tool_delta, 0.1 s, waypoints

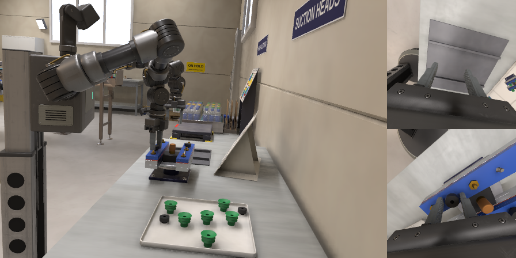R -133 319 1323, 1 100 0, 43 -1 90, 38. L -87 284 1796, 0 100 0, 100 0 -9, 61. Base. Camera 450, 1 18 98, 100 -7 0

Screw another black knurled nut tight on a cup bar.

R500500500500500488462 L500501501500500500500 B500500500
